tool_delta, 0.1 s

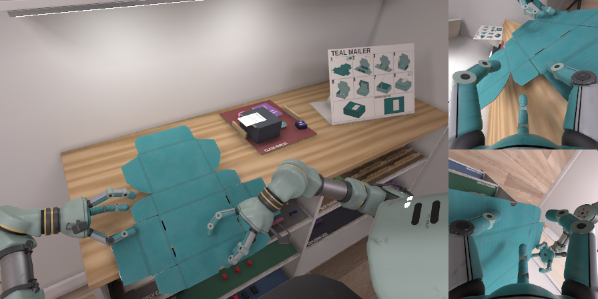R 19 633 412, -65 67 -36, -58 -74 -33, 85, tips 0 -50 146, 44 25 146, -44 25 146. L -229 578 475, 86 29 41, 27 43 -86, 85, tips 0 51 147, 44 -25 146, -44 -25 146. Base. Camera 650, 2 62 79, 100 -3 0

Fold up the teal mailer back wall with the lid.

R500499500500500500501t500499500i500500500m500500500 L508495542500500500501t500500500i500500500m500500500 B500500500
